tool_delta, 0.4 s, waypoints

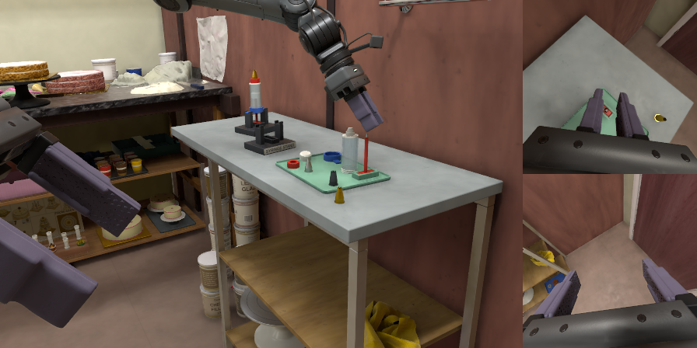R -109 126 242, 73 68 2, 4 -2 -100, 94. L 217 205 886, 48 83 -29, -51 0 -86, 23. Base. Camera 330, -1 33 94, 100 4 0

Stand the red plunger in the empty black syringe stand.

L471500542501500499500 B500500500
